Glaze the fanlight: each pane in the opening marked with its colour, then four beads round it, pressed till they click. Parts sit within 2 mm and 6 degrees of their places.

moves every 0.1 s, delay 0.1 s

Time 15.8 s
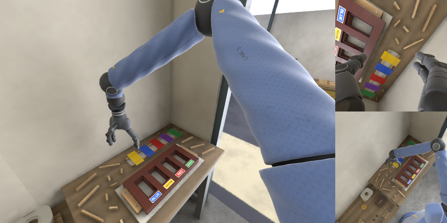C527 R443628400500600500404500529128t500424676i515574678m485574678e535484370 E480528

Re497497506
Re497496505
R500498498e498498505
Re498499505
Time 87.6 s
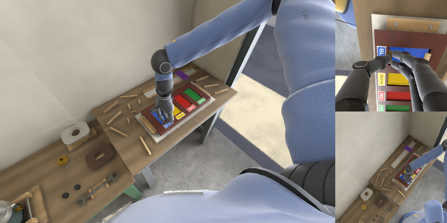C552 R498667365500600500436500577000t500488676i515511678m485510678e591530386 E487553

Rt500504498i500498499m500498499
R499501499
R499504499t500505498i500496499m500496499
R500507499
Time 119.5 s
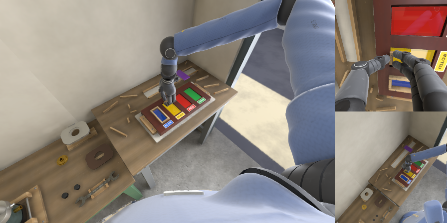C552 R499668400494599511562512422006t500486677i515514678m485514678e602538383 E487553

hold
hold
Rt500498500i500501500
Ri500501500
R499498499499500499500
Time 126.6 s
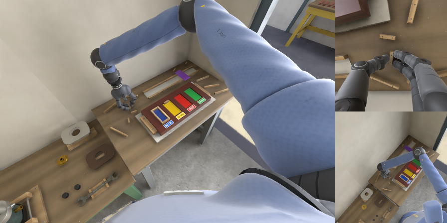C552 R439679399511599505411512456006t500486677i515515678m485514678e526544387 E487553

R500498499t500509496i500493497m500493497
R499492498i500493498
R499484498m500493498
R499471498
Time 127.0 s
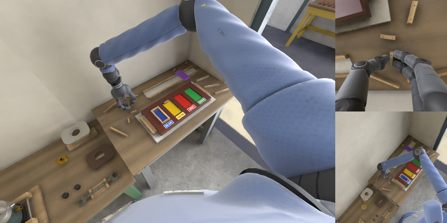C552 R439677398511599505411512456005t500486676i515514677m485514677e526543387 E487553

R501463497500502500500e503468498
R512465494500506500500e509462498
R527472491500511500500e522473501
R543482488500521500500e538482504
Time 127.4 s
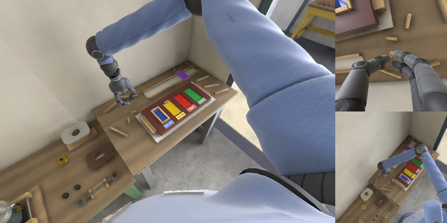C552 R442664397511599505409512461005t500486676i515514678m485514678e529530387 E487553

R556490486499529500500e547485504
R561496485499533500500e555493504
R562498484499535500500e562505504
R562499484499535500500e566511502
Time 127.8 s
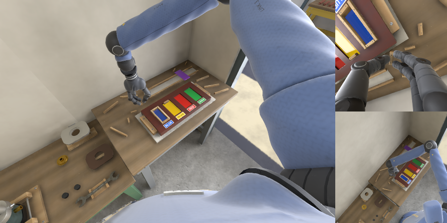C552 R466660391511599501401511503005t500486676i515514678m485514678e549523388 E487553

R562500484499535500500e567511498
R562500484499535499500
R561499484499534499500
R557499485499529500500e566509487
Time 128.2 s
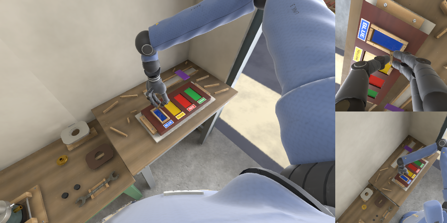C552 R493660385509599495416511553005t500486676i515514678m485514678e579526387 E487553

R551500487499523500500e559505485
R541502489499515499500
R529505492500508499500
R514508495
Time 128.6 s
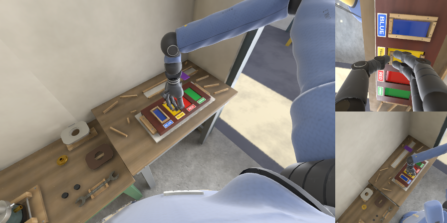C552 R514661380507599492436511576005t500486676i515514678m485514678e606530381 E487553

R504509498
R500505499
hold
hold
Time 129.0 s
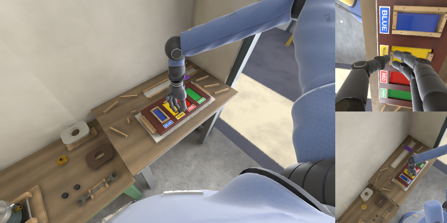C552 R516664380507599492436511576005t500486676i515514678m485514678e607532381 E487553

hold
R499499499
R498501499499500500500
R498503500498500501500
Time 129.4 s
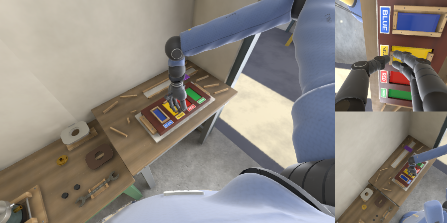C552 R516664380507599492436511576005t500486676i515514678m485514678e607532381 E487553

R498503500
R499503500499500501500
R499504499
R499504499
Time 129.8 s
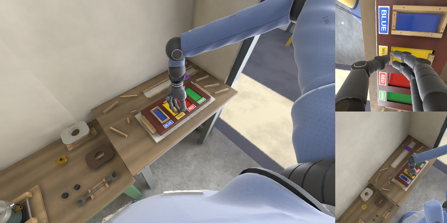C552 R516666380506599489436512576005t500486676i515514678m485514678e608534381 E487553

R499504498
R499503498
hold
hold
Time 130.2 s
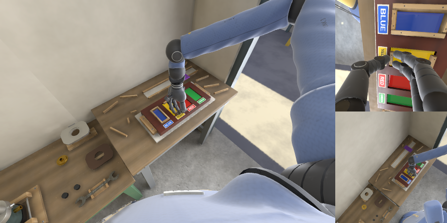C552 R516668380506599489436512576005t500486676i515514678m485514678e607535381 E487553

hold
Rt500504499i500496499m500496499
Rt500499500i500499500m500499500
Rt500499500i500502500m500502500
R499499499t500498500i500503500m500503500
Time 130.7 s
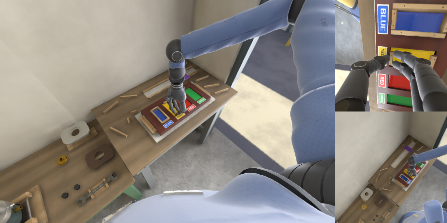C552 R516668380506599489436512576007t500485677i515514678m485514678e607535381 E487553

hold
hold
hold
hold
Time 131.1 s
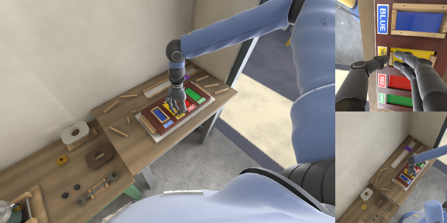C552 R516668380506599489436512576011t500484677i515517678m485517678e607535381 E487553

R500498499502500501500
R500496498505500503500t500499500
R499494498507500504500
R499494498507501503500t500499500e513497495
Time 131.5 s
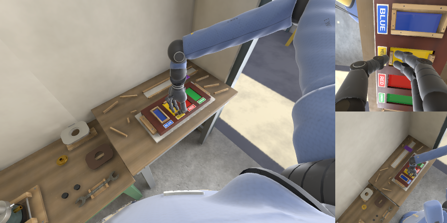C552 R516667380503600494436507576012t500483677i515517678m485517678e610535380 E487553

R499496498505501502500t500499500e510498496
R499498499503500501500t500499500e505500498
Rt500499500m500501500
Rt500499500
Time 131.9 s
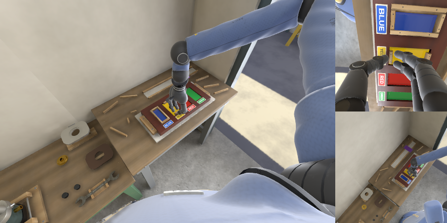C552 R516667380500600500436500577013t500482677i515517678m485517678e613535379 E487553

hold
hold
Rt500504500i500496500m500496500
Rt500505500i500495500m500495500
Rt500505500i500495500m500495500
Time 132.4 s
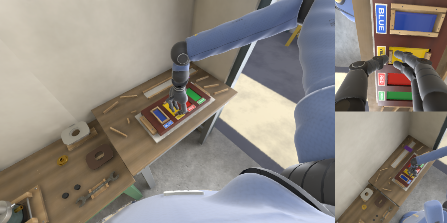C552 R516667380500600500436500577011t500483677i515516678m485516678e613535379 E487553

Rt500505500i500495500m500495500
Rt500505500i500495500m500495500
Rt500502500i500495500m500495500
Rt500503498i500498499m500498499
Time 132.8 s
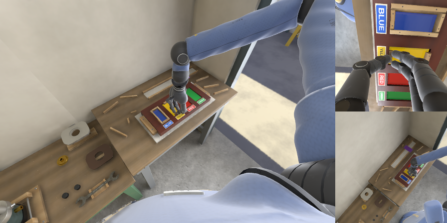C552 R516667380500600500436500577000t500488677i515510678m485510678e613535379 E487553

R499500499t500505497i500498498m500498498
R499502499t500507497i500497498m500497498
R499506498t500505499i500497499m500497499
R499509498
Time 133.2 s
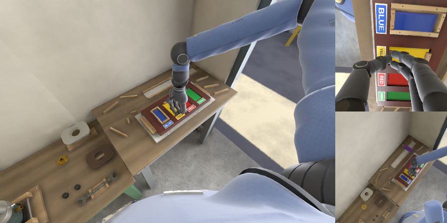C552 R516668380500600500436500577000t500490675i515508677m485508677e613535379 E487553

R500508499
hold
R499508499
hold
R499507499t500503500i500498500m500498500
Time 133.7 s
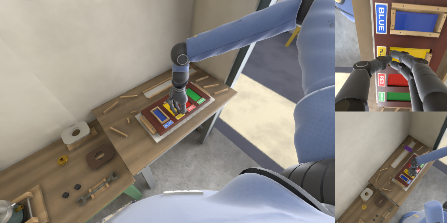C552 R516668381500600500436500577000t500491675i515508677m485508677e613536380 E487553

R498501499t500501500i500499500m500499500
R496495501t500499500i500501500m500501500
R486488505500498500500t500498500i500503500m500503500
R474482510500493500500t500497499i500504500m500504500e479488507
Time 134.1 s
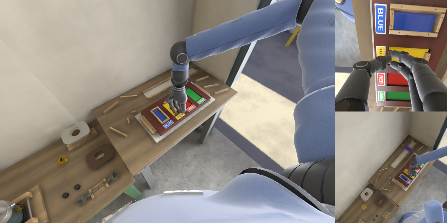C552 R515667381500600500436500577000t500490676i515508677m485508677e612535379 E487553

R461484516500481500500t500491500i500510500m500510500e462487512
R452490521500468499500t500491501i500510501m500510501e450490515
R451496521499458498500t500492501e445491515
R454499520499453498500e445491512
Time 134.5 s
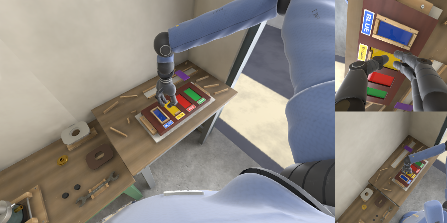C552 R495661390502600499409503541016t500480676i515518678m485519678e590528386 E487553

R456498520500451498500e446489509
R457498520501450498500i500501500m500501500e446489506
R456498519502450498500e446488503
R455499519502451498500e446488501
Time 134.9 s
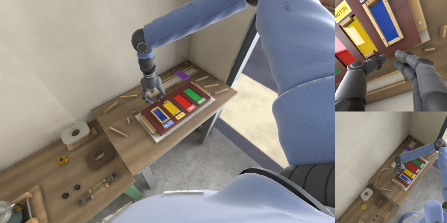C552 R479661398505600501403505478019t500478676i515520678m485520678e572524388 E487553

R455498519502451498500e450489499
R456498520502451499500e451488496
R457499519502451499500e456490495
R457498519503451499500e458492494
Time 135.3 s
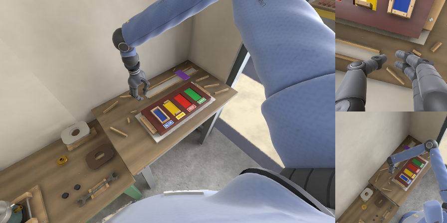C552 R460661407505600506443508418020t500478676i515520678m485520678e549518387 E487553

R456499520503454500500e460493493
R456501520503460501500e462497493
R462505518502472501500e468506495
R471509514502485501500e478519500
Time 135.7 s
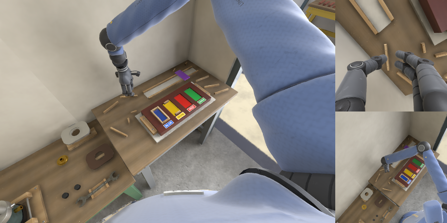C552 R441662416500599511504511401020t500478676i515520678m485520678e531514384 E487553

R483511508501494501500e492525504
R494509503501498501500e500522505
R499505500e500514503
Re501508502
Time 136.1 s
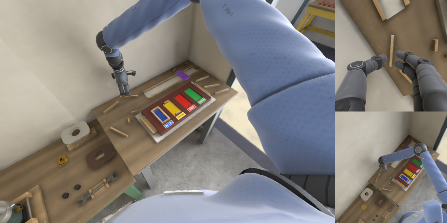C553 R435667419498599512513512402020t500478676i515520678m485520678e526521384 E487553

hold
hold
hold
hold
R500500499
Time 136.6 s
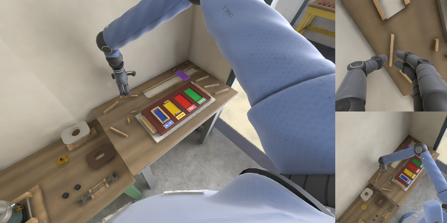C552 R434667419498599512513512402020t500478676i515520678m485520678e526522384 E487553

R501500499
hold
hold
hold
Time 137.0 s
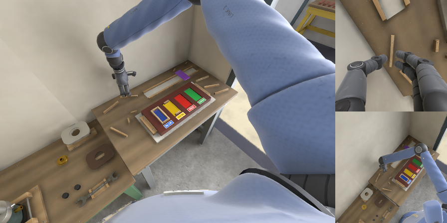C552 R435667419498599512513512402020t500478676i515520678m485520678e527523385 E487553

R498505500
R498512502
R499518503
R499520502
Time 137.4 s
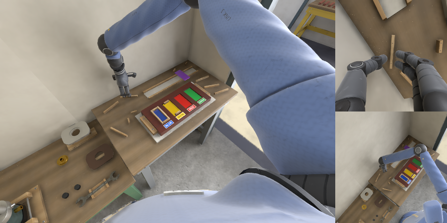C552 R434672420498599512513512402020t500478676i515520678m485520678e525527385 E487553

R499519501
R499516499
R499510499
R500505499
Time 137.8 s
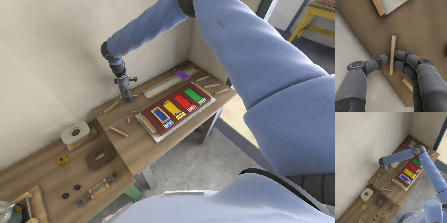C552 R434679421498599512513512402019t500478676i515520678m485520678e524532385 E487553

hold
hold
R500501499500501499500i500501501
Rm500501501
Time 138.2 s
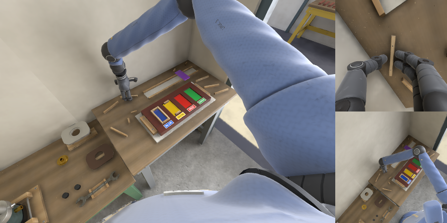C552 R434679421498599512513512402019t500478676i515520678m485520678e524532386 E487553

Ri500502501
Rt500504500i500497501m500497501
Rt500505500i500496500m500496500
Ri500495500m500495500
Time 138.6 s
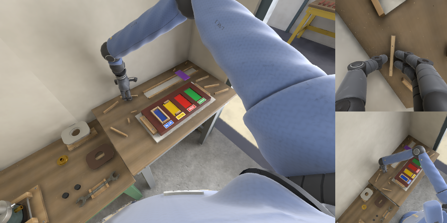C552 R434679421499599512512512401016t500480676i515519678m485519678e523532386 E487553

Rt500505500i500495500m500495500
Rt500505500i500495500m500496500
Rt500502500i500496500m500496500
Rt500502499i500499499m500499499
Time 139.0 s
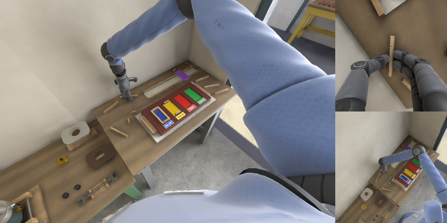C552 R434679421499599512512512401007t500484677i515514678m485514678e523532386 E487553

Rt500505497i500497498m500496498
Rt500509495i500494497m500494497
Rt500509496
R499498499
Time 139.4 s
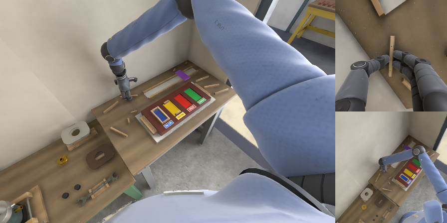C552 R434680421499599512512512401006t500485676i515513677m485514677e523533385 E487553

R499493498e498497499
R499485497e500489498
R501472496500499500500
R504462495500496500500
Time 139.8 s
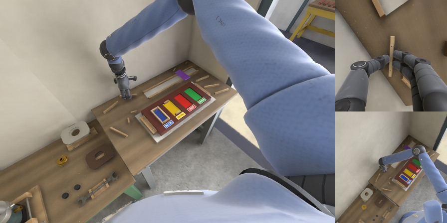C553 R434675420499599512512512401006t500486676i515513677m485514677e524529385 E487553

R514463490500489500500
R526471484500479500500
R539481478500466500500e540467499
R548489475499455499500
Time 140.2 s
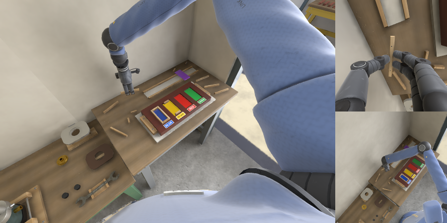C552 R443661416495599512535513407006t500486676i515513677m485514677e534516385 E487553

R549495475499451499500
R547499475499451500500e541479496
R547500476499452500500e536479494
R546499476499453499500
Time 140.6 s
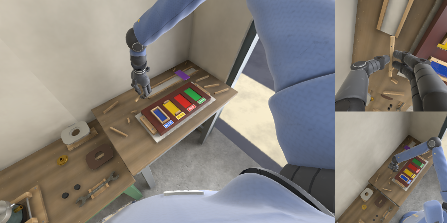C552 R463660405489599506588513454006t500486676i515513677m485514677e552503383 E487553

R546499476499453499500
R546499476499452499500e526482492
R547499476499454500500e531490494
R546499476500458500500e549508498
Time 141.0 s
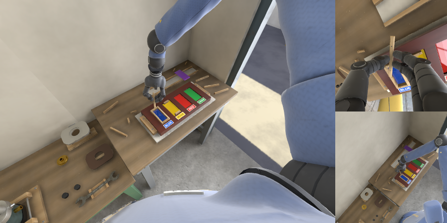C552 R484660395489599498597512523006t500486676i515513677m485514677e565493379 E487553

R543500478500465499500e559526502
R535503482499477499500e554531502
R524506487499488499500e540530502
R511509493500495499500e523527504
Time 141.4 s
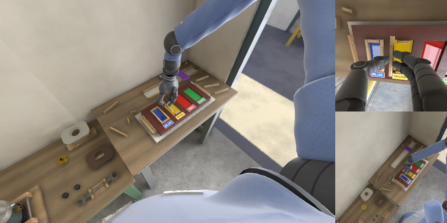C552 R501661387490599493578512562006t500486676i515513677m485514677e587500379 E487553

R502508496e510519504
Re503512503
R499500499
hold
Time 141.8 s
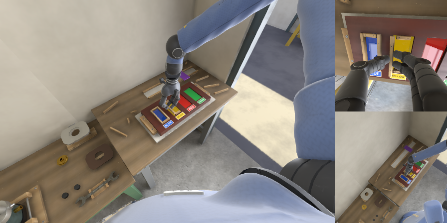C552 R503664386491599493576511564006t500486676i515513677m485514677e594508380 E487553

hold
R500501500497501500500
R500503502494501500500e510515502
R500505502494501500500e510520503
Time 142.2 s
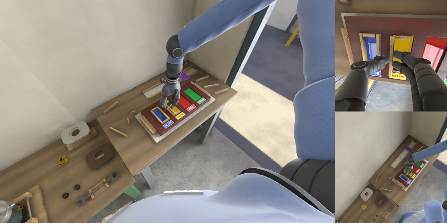C552 R503665386491599490577513563006t500486676i515513677m485514677e594509380 E487553

R500506500496500499500e504519504
R499505500e502516504
R499504499500500499500e505516503
R499502499e509514501
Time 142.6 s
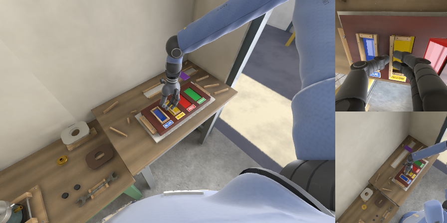C552 R503668387492598485577516562006t500485676i515513677m485514677e596516381 E487553

R499502500501500501500e510514500
R499501500503500502500e514515499
R500500499504500503500e519514497
R501500497504500502500e517515497
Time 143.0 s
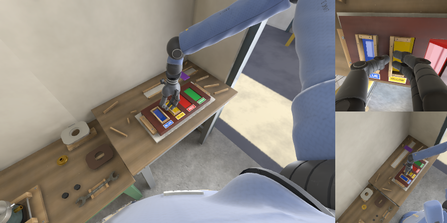C552 R503668387489599488576516562006t500485676i515513677m485513677e602523381 E487553

R500500498503500501500
Re509509499
R499499499
hold
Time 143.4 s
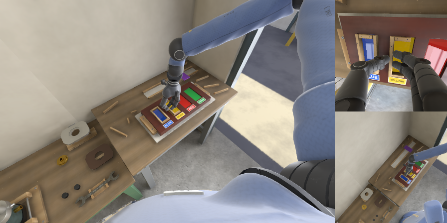C552 R503669387488599490576515563006t500485676i515513677m485513677e604525381 E487553

hold
Rt500504499i500497499m500497499
Rt500499500i500499500m500499500
Rt500499500i500502500m500502500
Rt500499500
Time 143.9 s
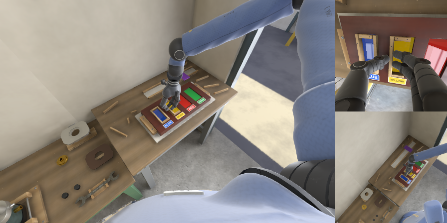C552 R503669387488599490576515563007t500484676i515513677m485513677e605525381 E487553

hold
hold
R499497498502500499500t500500499
R499495497504500495500
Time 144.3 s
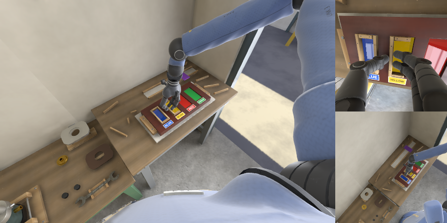C552 R503669387488599491576515563010t500483676i515515677m485515677e605525381 E487553

R499494497506500492500i500501500
R498494497506500492500t500499500m500501500e479496506
R498495498505499494500t500498501i500502501m500502501e485504505
hold
